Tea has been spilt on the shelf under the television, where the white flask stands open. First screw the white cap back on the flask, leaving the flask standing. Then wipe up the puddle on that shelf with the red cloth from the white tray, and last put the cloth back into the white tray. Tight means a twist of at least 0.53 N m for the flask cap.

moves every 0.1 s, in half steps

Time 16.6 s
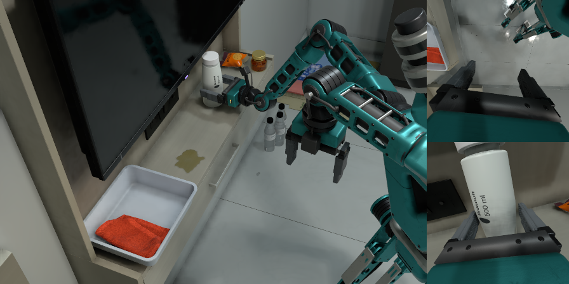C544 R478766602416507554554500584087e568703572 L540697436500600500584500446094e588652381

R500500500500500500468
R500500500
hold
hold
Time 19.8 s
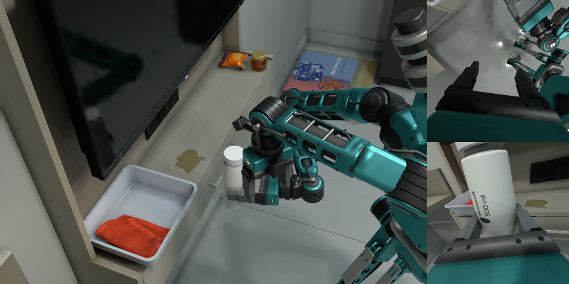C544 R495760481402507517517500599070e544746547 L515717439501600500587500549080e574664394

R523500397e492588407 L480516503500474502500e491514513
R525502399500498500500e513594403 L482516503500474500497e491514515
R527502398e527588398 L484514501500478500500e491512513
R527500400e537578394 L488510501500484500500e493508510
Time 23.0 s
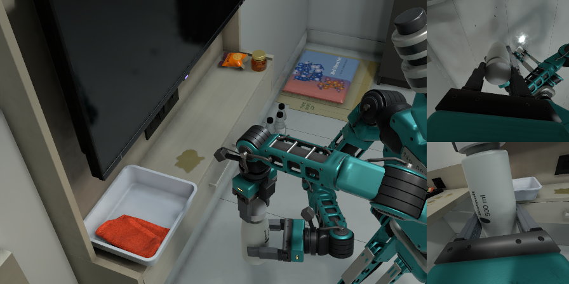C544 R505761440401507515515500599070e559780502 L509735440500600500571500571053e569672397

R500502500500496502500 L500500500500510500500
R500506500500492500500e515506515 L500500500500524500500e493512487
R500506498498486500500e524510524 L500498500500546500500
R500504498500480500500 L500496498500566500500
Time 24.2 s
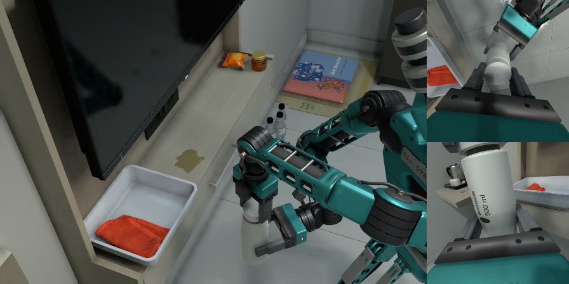C544 R505761438407506464464500593070e557772529 L509736440500600501557501418053e564680391

R502504498498468498500 L500496500498602502500e494510498
R502504498500468498500 L500496500498602500500
R504504498500470500500 L500496498498600500500e498508498
R502504498500470500500 L500496498498600500500
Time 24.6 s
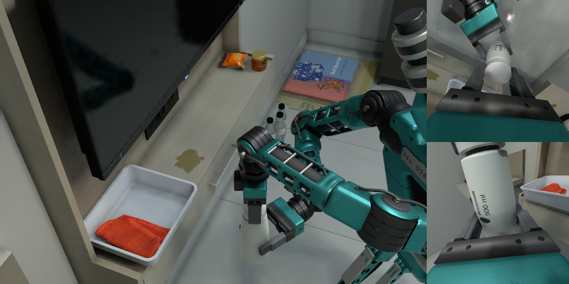C544 R506761437418506443443500582070e555763541 L509736440500600501483501401053e563683389

R502504498500470500500 L500496498498600502500
R502504500500470500500 L500496500498600502500e498506500
R504504500502470498500 L500496498498602500500
R504502500502470498500 L500496498498602500500
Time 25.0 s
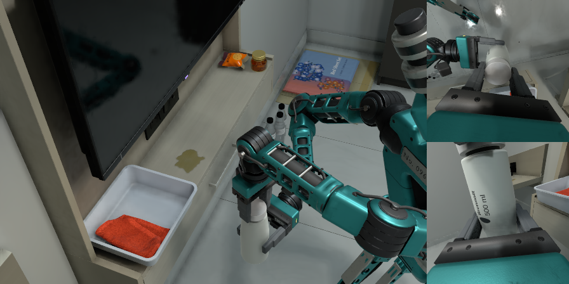C544 R507761437433506426425500567070e553753550 L509736440501600501419501441053e562685389

R502504498500470498500 L498496498498600502500e498506500
R502502498500470498500 L500496500498600502500
R504502500500470498500 L500496500498600502500e500498502
R504504500500470498500 L500498500498602502500
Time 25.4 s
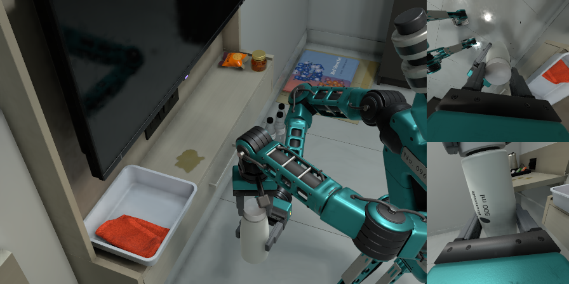C544 R507760436452506412412499548070e553747554 L509735440501600501401501513053e562687389

R504504500500470498500 L500498500498602502500e502502498
R504504500500470498500 L500498500500600502500
R504502500500470498500 L500496500500600502500
R504502500500470498500 L500496500500600502500e498504498
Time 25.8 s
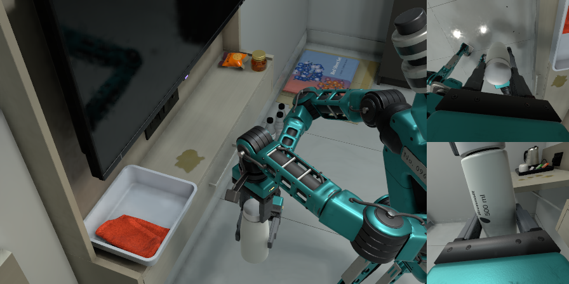C544 R508761436474507404403499526070e557751554 L509736440500600500438500578053e561689388

R502502500500470498500 L500496500500602502500
R502502500500470498500 L500496498500602502500
R502502500500472498500 L500496498500600500500e500504498
R502500500498472498500 L500496498498598500500
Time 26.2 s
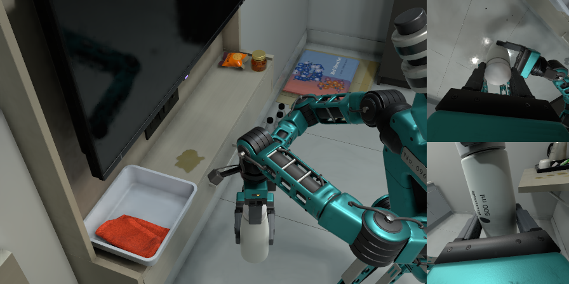C544 R509760436496507400400499503070e555754551 L509736440500600501510499600053e561690388

R504500500498474498500 L502494500498590500500
R502502502500478498500 L502496498498576500500
R502502502500482500500 L502496498498556500500
R502502500500486500500 L502498500498536500500e502494502
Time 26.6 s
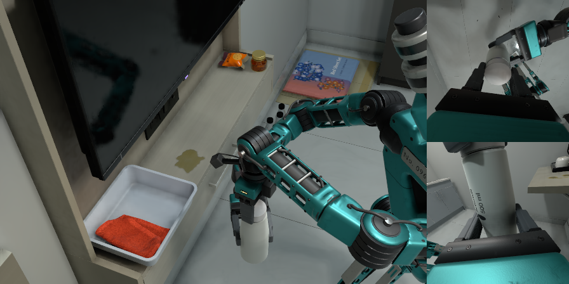C544 R509760436510507401401499490069e552756547 L509735439499600500555500584053e560692387

L502498500500520498500
hold
L502496502500506500500
hold
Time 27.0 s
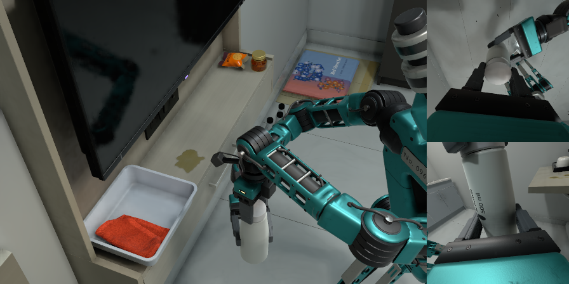C544 R509760436511507401401499489069e552756546 L509735439500600500558500581053e561691388

L500498502500506500519
hold
hold
hold
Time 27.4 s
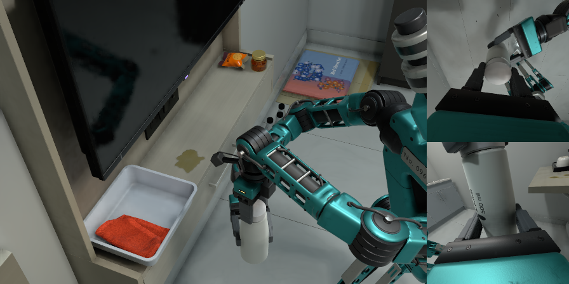C544 R509761436512507401401500488069e552756546 L509735440500600500559500581058e560691388

hold
hold
L500498498
R498498500500506500500 L502486498
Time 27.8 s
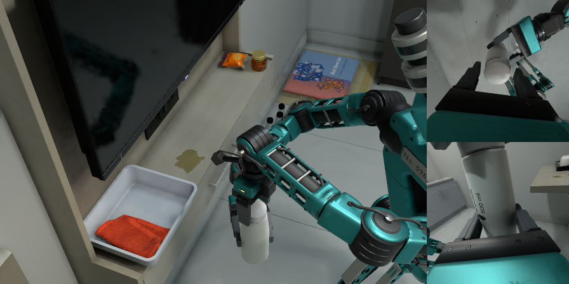C544 R509761436512507401401500488069e551756546 L509735439500600500560500580072e561691388

R498498500500516500500 L502470498500498500500
R498500500498528500500 L506446496500494500500
R496504502498538500500 L513430493500490500504
R493504514500546500500 L527446484500480500500
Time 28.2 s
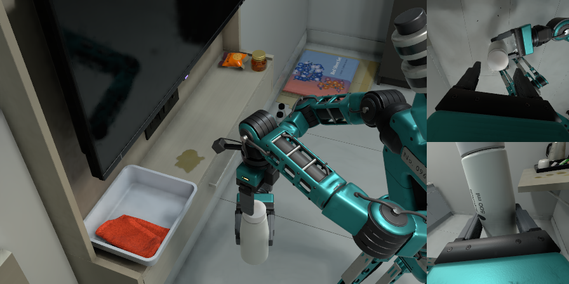C544 R508762436488507401401500512069e556755550 L511722438500600500555500583076e562686389

R492502532500550500500 L540474475500470500508
R492498558500546500500 L542490473500468500500e516484447
R492498582500538500500 L540494475500468500503e517484451
R492498594500534500500 L540496475500468500500
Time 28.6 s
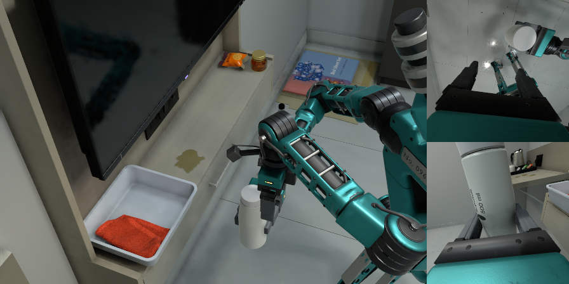C544 R507762451457507410410500543069e568750561 L520720432499600500533500594083e565682378

R491498596500536500500 L540496475500468498503
R491498598500536502500 L540494475500468498500
R491498604500538502500 L542494473500468500504
R491498608500540500500 L544494471500466500500
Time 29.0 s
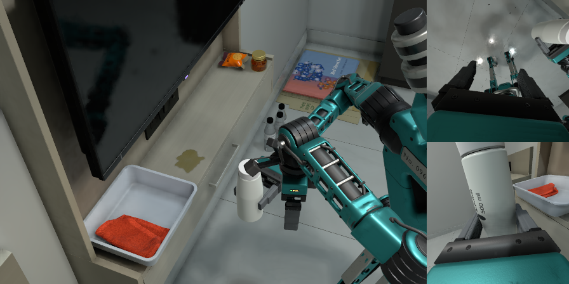C544 R505761473433507426426500567069e590749566 L529719426499600500508500600090e569681368

R490498610500540500500 L544494473500464498503e525486460
R492500610498540500500 L542496475500466498500e527484464
R492500610498540502500 L540496475500468500500
R494498610500538502500 L532496478500474500500
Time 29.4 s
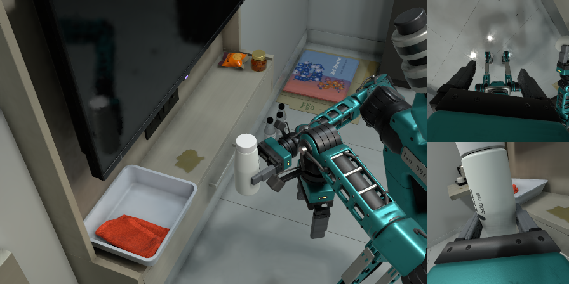C544 R504761497415507448448500586069e611748564 L538718420499600500483500599093e575678359

R494498612500540500500 L521498485500484498500
R494500612500540500500 L513498493500492498500
R496500612500540500500
R498500612500540500500
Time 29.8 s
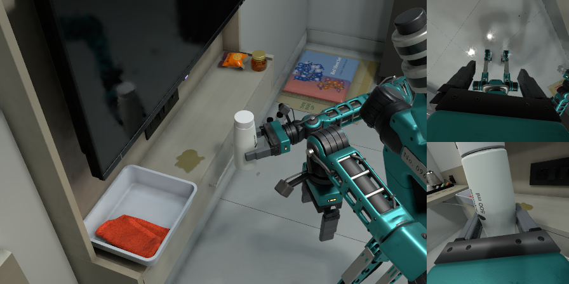C544 R503760522403507476476500597069e624747559 L540718419500600500477500597093e577678357

R498498612500540500500e529502480
R496498612500538500500e519504485
R494500610500538500500e508502495
R490500610500538500500e496500502
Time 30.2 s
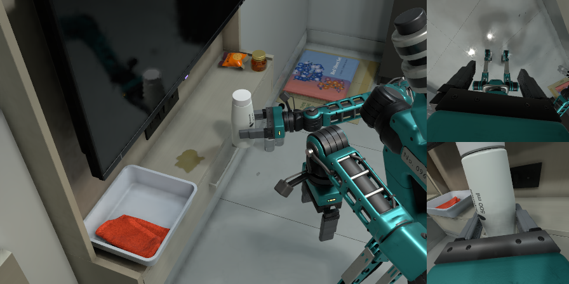C544 R502761546400508505505500600069e629747556 L540718419500600500478500597093e577678357

R485500607500536502500e483500509
R479500605502532502500e473506512
R471500602502530500500e465518510
R465502600500528500500
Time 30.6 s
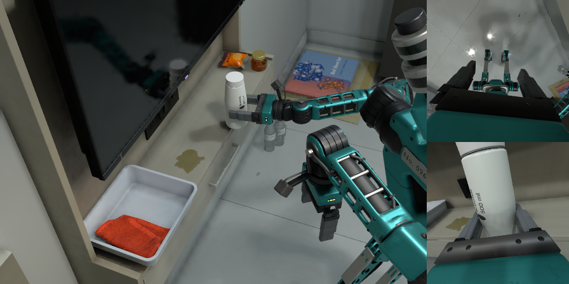C544 R497761570405507529529500596069e624749559 L540718419500600500478500597093e577678357

R459502595500526500500
R454504591500524500500
R450504589500522500500
R450506587500522500500
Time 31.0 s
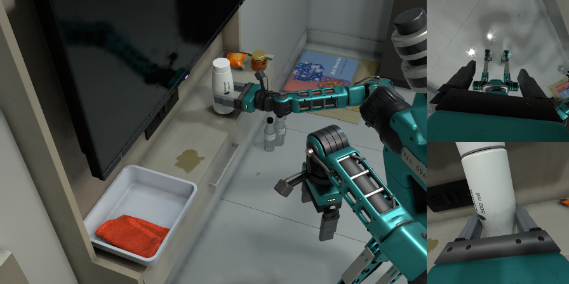C544 R486762591412507546546500589069e610750563 L540718419500600500478500597093e577678357

R450506585500520500500
R460510563500514500500
R474514534500508500500
R485514513
